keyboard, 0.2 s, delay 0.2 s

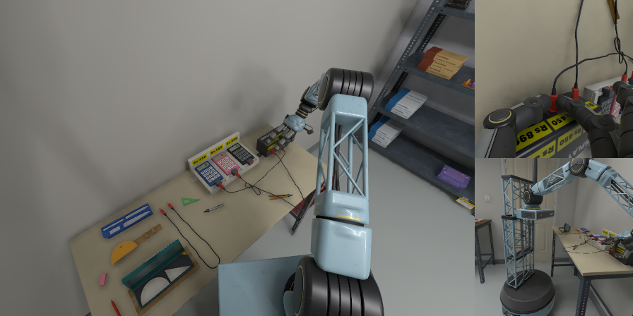R 237 823 789, -44 81 -37, -63 -58 -51, 5, tips 0 -16 175, 30 98 175, 0 13 178, -30 95 176. Base. Camera 1738, 0 76 65, 100 0 0

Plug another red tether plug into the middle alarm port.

> w1 z2 thumb 0 -1 0
